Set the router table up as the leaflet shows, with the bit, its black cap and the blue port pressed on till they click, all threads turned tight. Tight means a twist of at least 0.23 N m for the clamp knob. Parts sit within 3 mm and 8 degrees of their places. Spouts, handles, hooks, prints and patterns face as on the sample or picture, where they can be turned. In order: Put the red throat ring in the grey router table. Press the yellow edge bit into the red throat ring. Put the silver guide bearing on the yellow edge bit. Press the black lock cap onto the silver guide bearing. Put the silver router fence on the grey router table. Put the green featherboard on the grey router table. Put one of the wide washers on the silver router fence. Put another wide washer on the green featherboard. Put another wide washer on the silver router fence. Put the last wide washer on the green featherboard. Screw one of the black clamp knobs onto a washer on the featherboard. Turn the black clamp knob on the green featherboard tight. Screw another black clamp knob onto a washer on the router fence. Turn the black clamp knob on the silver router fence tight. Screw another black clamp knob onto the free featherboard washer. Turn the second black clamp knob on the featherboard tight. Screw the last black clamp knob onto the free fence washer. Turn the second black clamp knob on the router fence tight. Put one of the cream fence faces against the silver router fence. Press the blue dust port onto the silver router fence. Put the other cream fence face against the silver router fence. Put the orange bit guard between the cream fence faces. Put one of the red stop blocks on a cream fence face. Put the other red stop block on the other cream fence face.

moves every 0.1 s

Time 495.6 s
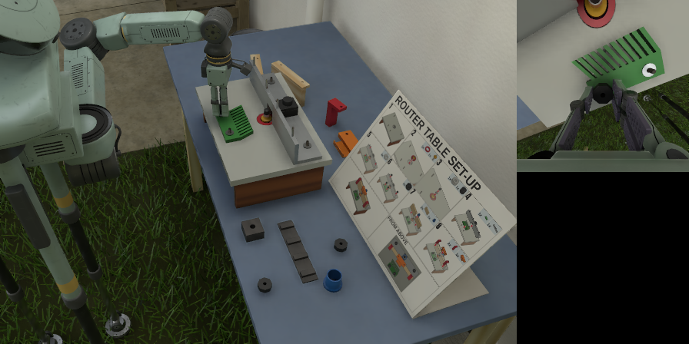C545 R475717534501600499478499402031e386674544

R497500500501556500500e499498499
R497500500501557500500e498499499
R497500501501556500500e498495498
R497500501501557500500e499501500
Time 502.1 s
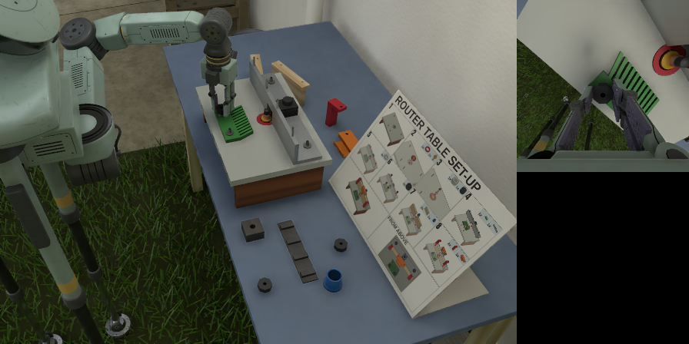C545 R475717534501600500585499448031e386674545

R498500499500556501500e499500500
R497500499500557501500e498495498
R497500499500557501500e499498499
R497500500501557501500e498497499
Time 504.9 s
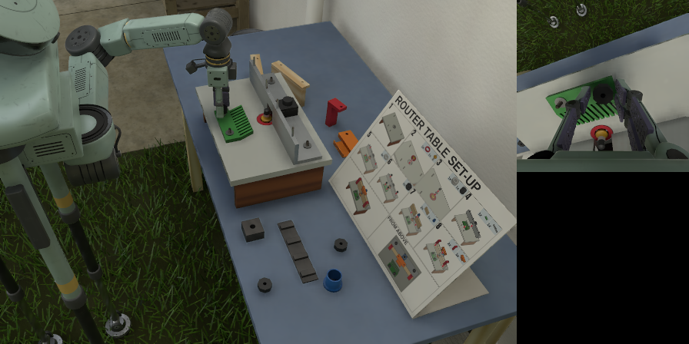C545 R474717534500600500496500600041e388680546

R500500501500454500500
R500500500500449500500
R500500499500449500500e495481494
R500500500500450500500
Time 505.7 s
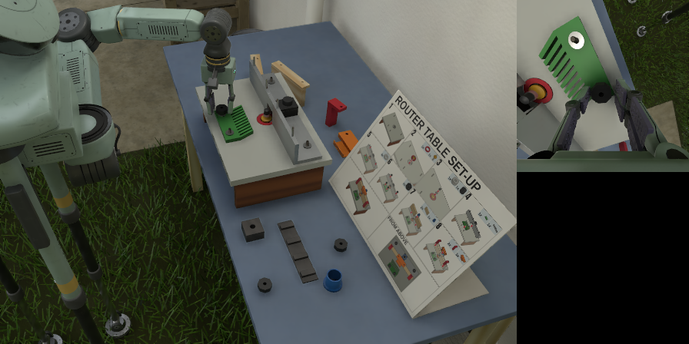C545 R474718534500600500400500503041e384665541

R500500500500449500500
R500499500500450500500e500500500
R500499500500457500500
R501501500500470499500
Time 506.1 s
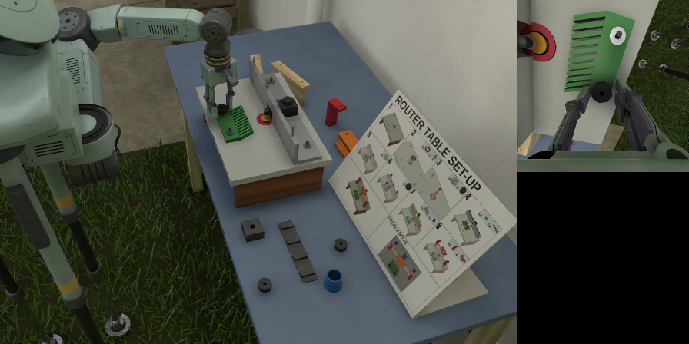C545 R474717534500600500416500446041e384664541

R500500500500485500500
hold
R500500500500499500500
hold
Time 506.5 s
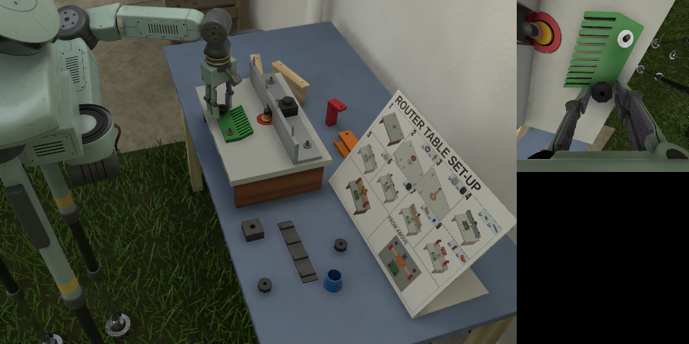C545 R474718534500600500424500435041e384663540

hold
R500500500500500500481
hold
hold
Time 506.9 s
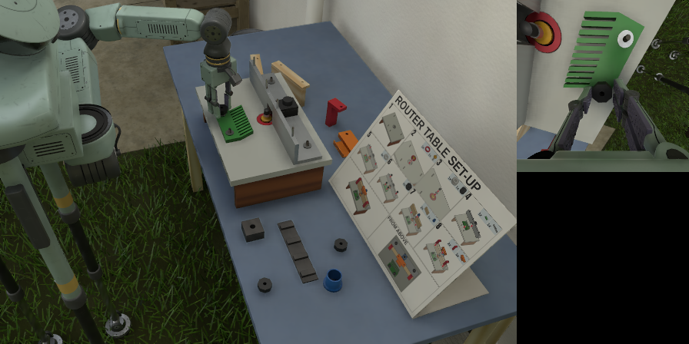C545 R474717534500600500424500435035e384663540

hold
hold
hold
hold
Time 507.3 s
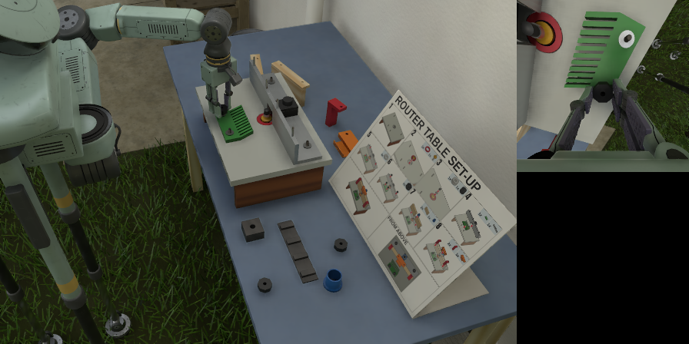C545 R474717534500600500424500434031e384663540

hold
R499500500500511500500
R499500500500530500500
R499500500500544500500
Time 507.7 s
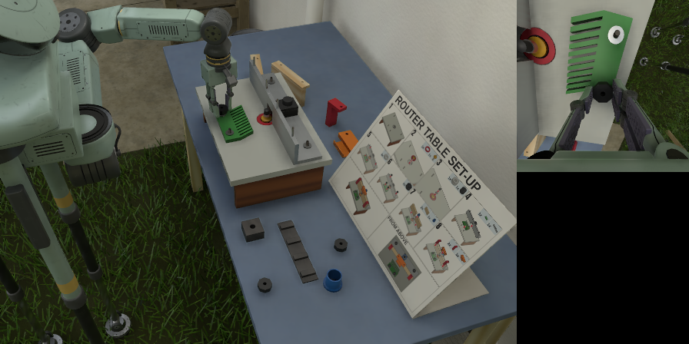C545 R474717534500600500413500450031e384665541

R499500499500549500500
R498500499500550501500
R498500499500549501500
R498500499500550501500e501505502
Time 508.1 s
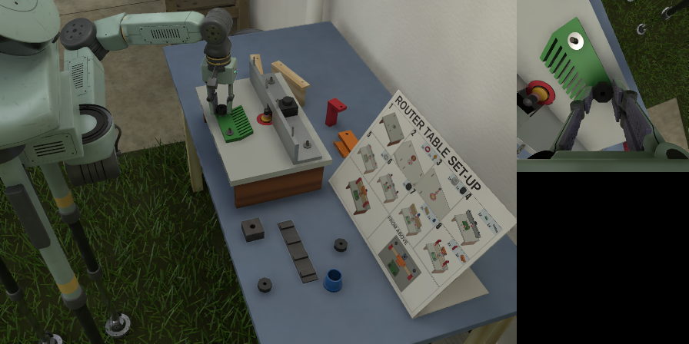C545 R474718534500600500404500527031e386674544

R498500499500550501500e500500500
R498500499500550501500e499499500
R498500499500550501500e499497499
R497500500500550501500
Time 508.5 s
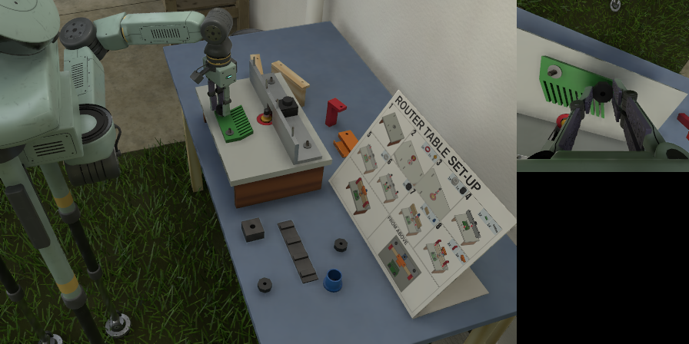C545 R475718534500600500445500584031e386673544

R497500500501549501500
R497500500501543500500
R497500500501529500500
R499499500500494500500
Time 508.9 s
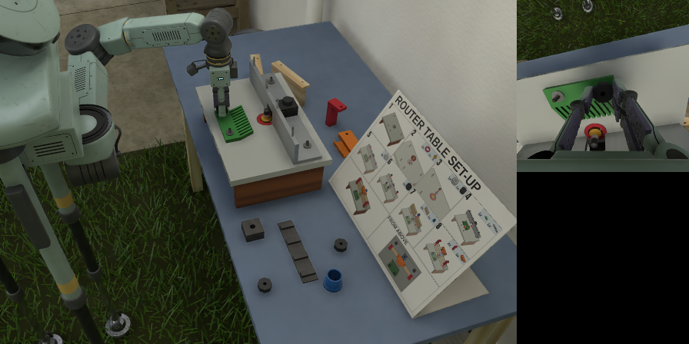C545 R475718534500600500490501599031e387679546

hold
hold
hold
hold
R499499500500498500511
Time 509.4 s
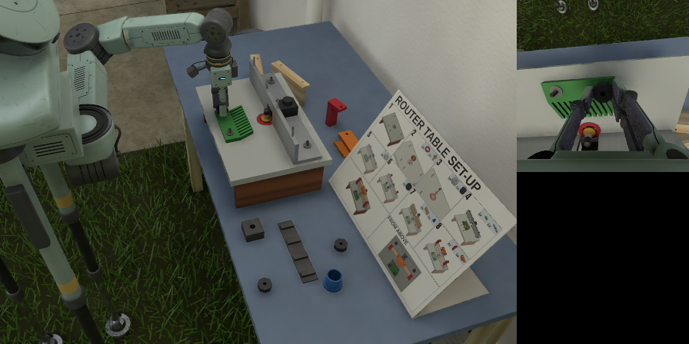C545 R475718534501600500478501598031e387678546

hold
hold
R500500500
hold
hold
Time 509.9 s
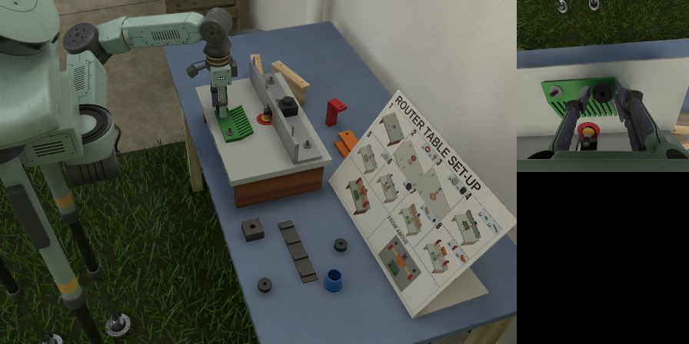C545 R474717534501600500477501597042e387678546

R500494500
R501487499
R505478494500497500500
R511473487500492501500
